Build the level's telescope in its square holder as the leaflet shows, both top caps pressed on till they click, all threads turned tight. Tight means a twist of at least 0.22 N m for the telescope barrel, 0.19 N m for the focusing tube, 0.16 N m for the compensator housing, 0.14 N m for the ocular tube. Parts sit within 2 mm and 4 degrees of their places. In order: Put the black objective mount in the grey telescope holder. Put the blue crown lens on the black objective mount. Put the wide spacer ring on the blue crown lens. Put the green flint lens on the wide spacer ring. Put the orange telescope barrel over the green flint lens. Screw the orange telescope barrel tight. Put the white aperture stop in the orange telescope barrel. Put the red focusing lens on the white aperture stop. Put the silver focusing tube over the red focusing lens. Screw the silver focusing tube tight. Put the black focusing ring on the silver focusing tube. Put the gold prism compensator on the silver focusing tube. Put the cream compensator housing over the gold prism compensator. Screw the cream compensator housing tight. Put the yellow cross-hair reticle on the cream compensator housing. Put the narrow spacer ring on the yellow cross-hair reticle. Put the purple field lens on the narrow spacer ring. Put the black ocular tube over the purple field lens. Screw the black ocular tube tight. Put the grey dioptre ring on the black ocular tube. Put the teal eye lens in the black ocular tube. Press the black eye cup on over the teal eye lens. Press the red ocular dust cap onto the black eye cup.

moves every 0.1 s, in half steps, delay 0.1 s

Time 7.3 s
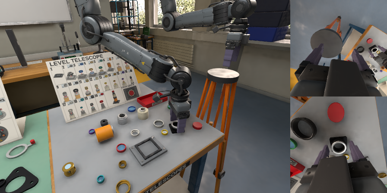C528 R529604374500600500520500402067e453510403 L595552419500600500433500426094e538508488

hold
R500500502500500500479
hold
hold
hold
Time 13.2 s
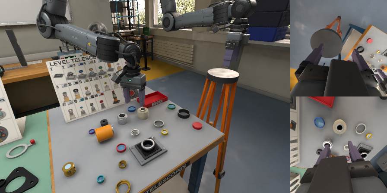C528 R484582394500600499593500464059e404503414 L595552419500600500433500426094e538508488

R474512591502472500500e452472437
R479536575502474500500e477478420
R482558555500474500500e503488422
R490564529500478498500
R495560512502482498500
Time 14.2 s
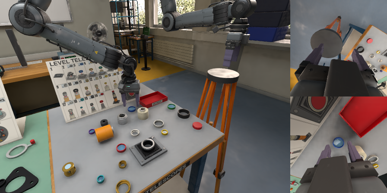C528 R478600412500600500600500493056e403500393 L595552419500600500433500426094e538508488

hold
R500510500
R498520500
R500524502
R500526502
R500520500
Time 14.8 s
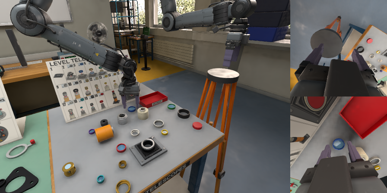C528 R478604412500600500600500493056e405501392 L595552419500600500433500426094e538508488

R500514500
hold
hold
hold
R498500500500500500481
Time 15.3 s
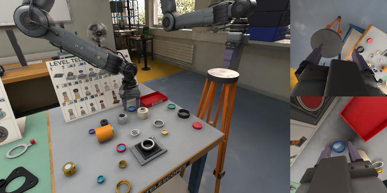C528 R478607412500600500600500493056e406501392 L595552419500600500433500426094e538508488

hold
R500500500
hold
hold
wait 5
R500484500500498500500
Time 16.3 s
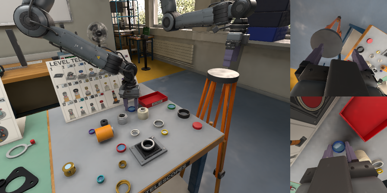C528 R478607412500600500600500493041e406501392 L595552419500600500433500426094e538508488

R500466498500496500500
R501448492500486500500
R505434482500476500500
R513436459500470500500
R520446435500466502500
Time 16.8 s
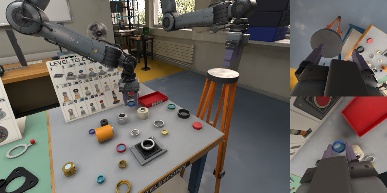C528 R479594409501600500600499507041e402498390 L595552419500600500433500426094e538508488

R525464417500466502500
R528484410500466502500
R528498406500464500500e542508469
R530502404500464500500e543502459
R528506404500464500500e545496451
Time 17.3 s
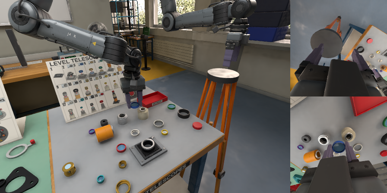C528 R485588388500600500593500536041e408500386 L595552419500600500433500426094e538508488

R530506404500464500500
R530506406500466500500
R528508408500466500500
R528510412500466500500
R525508417498470500500
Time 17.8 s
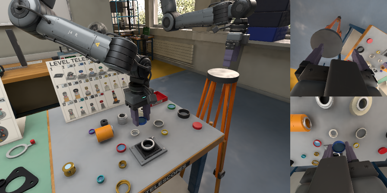C528 R493590362500600500576500565041e421498372 L595552419500600500433500426094e538508488

R520508435498476500500
R513510453500482500500
R508510472500490500500
R505510486
hold
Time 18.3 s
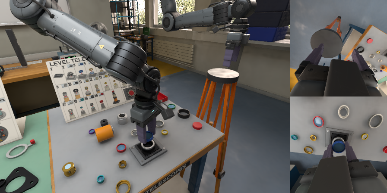C528 R498593346500600500561500579041e431494364 L595552419500600500433500426094e538508488

hold
hold
hold
hold
R500512500
R500522500
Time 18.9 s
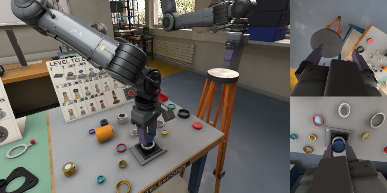C528 R498593346500600500561500579041e431494364 L595552419500600500433500426094e538508488

R500520502
R500516500
R498512500
R500508500500500498500
R500504500
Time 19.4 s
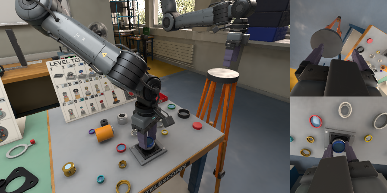C528 R498598346500600500561500579041e432495365 L595552419500600500433500426094e538508488

R500502500
hold
hold
R500502500500500500511
hold
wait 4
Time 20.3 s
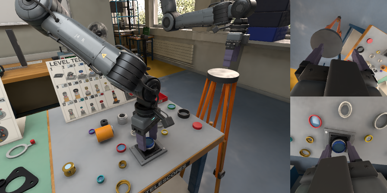C528 R498599346500600500561500579052e432495365 L595552419500600500433500426094e538508488

R500490500
R498474498
R491462483500494500500e484492493
R478458461500488500500
R464470438500482500504
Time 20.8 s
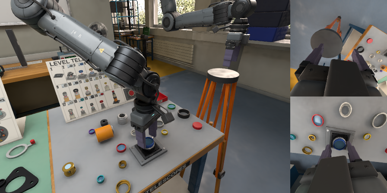C528 R497593343501600500559500581052e429493363 L595552419500600500433500426094e538508488

R455492415502478500500
R450512407502478502505
R452524407500478500500
R455530417500478500500
R464532434500482500500
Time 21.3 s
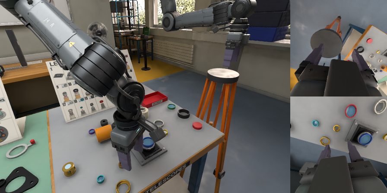C528 R484594320500600500541499591057e431486355 L595552419500600500433500426094e538508488

R479530457498488500500
R489526479498494500500
R494518494
R500508498500498500500
hold
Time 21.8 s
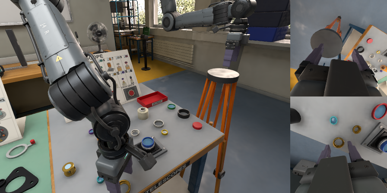C528 R480600312500600500533500594057e438486354 L595552419500600500433500426094e538508488

hold
hold
hold
R498516500
R498530500
R502530502
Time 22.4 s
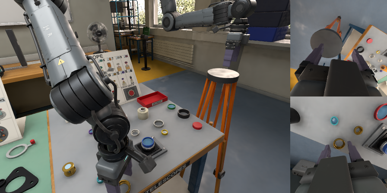C528 R480604312500600500533500594057e441487355 L595552419500600500433500426094e538508488

R502522500
R500512500
R498504500
hold
R500500500500502500480
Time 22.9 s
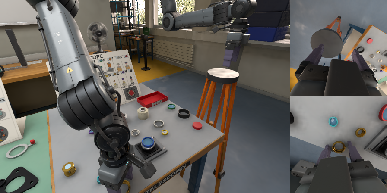C528 R480607312500600500533500594057e445488356 L595552419500600500433500426094e538508488

hold
hold
hold
hold
hold
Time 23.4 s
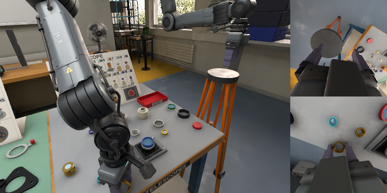C528 R480607312500600500534500594041e445488356 L595552419500600500433500426094e538508488

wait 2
R502486502500498500500
R505470508500494500500
R512460525500484500500
R523456544500474500500e442498500
R530458558500468500500
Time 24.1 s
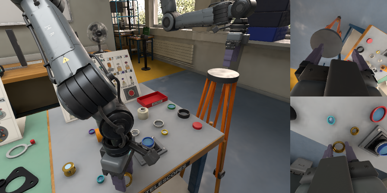C528 R483599317500600500523500597041e434487355 L595552419500600500433500426094e538508488

R534462566500466500500
R538464571502466500500
R540468571502466500500
R538474571502466500500
R536480566500468500500
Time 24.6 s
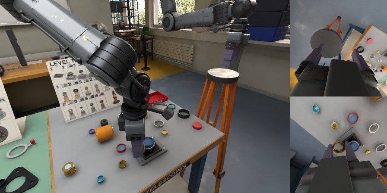C528 R493590336500600500490500600041e428486355 L595552419500600500433500426094e538508488

R530492556500472500500
R523502542502480500500
R512512525502488500500
R503516508500494500500
hold
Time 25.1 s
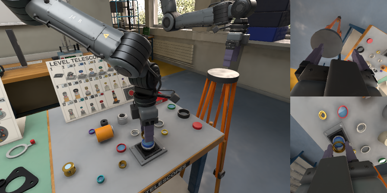C528 R498591346500600500474500596041e431488356 L595552419500600500433500426094e538508488

R502502500
hold
hold
R500510498
R500520498
R500522500
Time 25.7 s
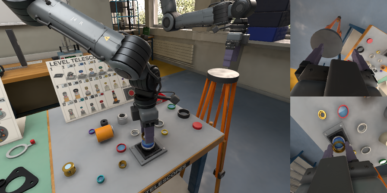C528 R498592346500600500474500596041e432488356 L595552419500600500433500426094e538508488

R500518500
R500512500
R500508500
hold
R500502500
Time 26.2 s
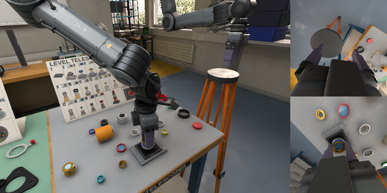C528 R498596346500600500474500596041e433489357 L595552419500600500433500426094e538508488

hold
hold
R500502500500500502511
hold
hold
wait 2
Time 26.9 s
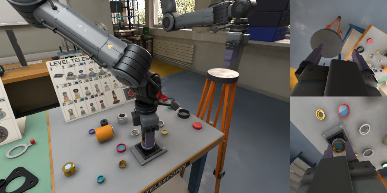C528 R498596346499600500474499596041e434489358 L595552419500600500433500426094e538508488

hold
R500490500
R500474502e486496499
R507462516498498500500
R519460543500494500500
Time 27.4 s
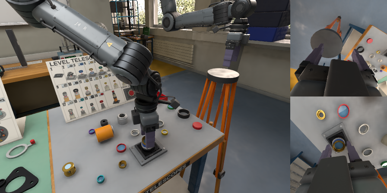C528 R498593346499600500474500596052e432489357 L595552419500600500433500426094e538508488

R534468570500492500503
R542486589500492500500
R548502599500492500504
R548510601500492500500e538532538
R546512599500492500500e541532543
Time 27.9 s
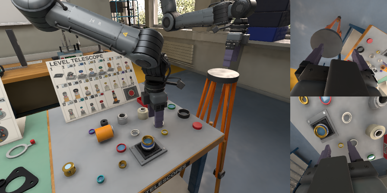C528 R508588368500600500467500594056e439494363 L595552419500600500433500426094e538508488

R546514599500492500500e543528541
R548514597500492500500e547526543
R546516599500492500500
R546516599500492500500
R544518595500492500500
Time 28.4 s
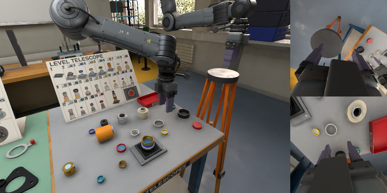C528 R521592395499600499459500591056e452501376 L595552419500600500433500426094e538508488

R543522585500492498500
R534526570502494498500
R521526547502496500500
R510522525500498500500
R503516508
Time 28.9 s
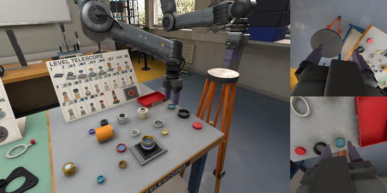C528 R529598414500600500454500589056e462503384 L595552419500600500433500426094e538508488

R500508500
hold
hold
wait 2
R498500498
hold
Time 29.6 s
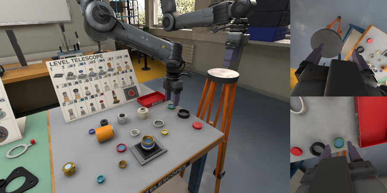C528 R530600415500600500454500589056e463503385 L595552419500600500433500426094e538508488

hold
hold
R500508500
R500518500
R502524502e505502510
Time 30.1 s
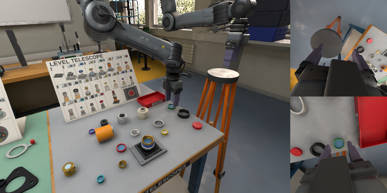C528 R529601414500600500454500589056e463503385 L595552419500600500433500426094e538508488

R502526502500498500500e507504512
R502522502
R500514500
hold
hold
